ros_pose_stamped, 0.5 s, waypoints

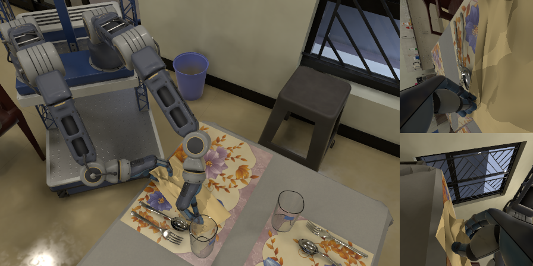R 763 226 25, 32 63 -70, -30 77 56, 23, tips 12 22 104, 18 57 105, 3 56 105, -11 57 102. L 935 283 34, 55 35 -76, -35 92 16, 0, tips 12 -37 105, 20 -44 106, 3 -34 103, -11 -38 102. Camera 1345 150 937, -60 19 -77, 28 96 2
right_pose: {position: {x: 0.7629, y: 0.2259, z: 0.0250}, orientation: {x: -0.089, y: 0.919, z: 0.325, w: 0.205}}
right_gripper: {position: 0.0225}
right_thumb: {thumb_x: 0.0125, thumb_y: 0.0217, thumb_z: 0.1042}
right_index: {index_x: 0.0176, index_y: 0.0571, index_z: 0.1052}
right_middle: {middle_x: 0.0033, middle_y: 0.0565, middle_z: 0.1055}
right_ring: {ring_x: -0.0109, ring_y: 0.0569, ring_z: 0.1019}
left_pose: {position: {x: 0.9347, y: 0.2827, z: 0.0338}, orientation: {x: -0.144, y: 0.928, z: 0.137, w: 0.316}}
left_gripper: {position: 0.0000}
left_thumb: {thumb_x: 0.0122, thumb_y: -0.0369, thumb_z: 0.1052}
left_index: {index_x: 0.0196, index_y: -0.0436, index_z: 0.1060}
left_middle: {middle_x: 0.0035, middle_y: -0.0342, middle_z: 0.1026}
left_ring: {ring_x: -0.0106, ring_y: -0.0380, ring_z: 0.1019}

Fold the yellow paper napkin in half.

right_pose: {position: {x: 0.7643, y: 0.2208, z: 0.0358}, orientation: {x: -0.100, y: 0.927, z: 0.293, w: 0.213}}
right_gripper: {position: 0.0226}
right_thumb: {thumb_x: 0.0123, thumb_y: 0.0216, thumb_z: 0.1040}
right_index: {index_x: 0.0174, index_y: 0.0575, index_z: 0.1054}
right_middle: {middle_x: 0.0034, middle_y: 0.0566, middle_z: 0.1054}
right_ring: {ring_x: -0.0109, ring_y: 0.0561, ring_z: 0.1024}
left_pose: {position: {x: 0.9346, y: 0.2826, z: 0.0338}, orientation: {x: -0.144, y: 0.928, z: 0.137, w: 0.316}}
left_thumb: {thumb_x: 0.0167, thumb_y: -0.0670, thumb_z: 0.0908}
left_index: {index_x: 0.0152, index_y: -0.0250, index_z: 0.0976}
left_middle: {middle_x: 0.0043, middle_y: -0.0322, middle_z: 0.1013}
left_ring: {ring_x: -0.0105, ring_y: -0.0389, ring_z: 0.1021}
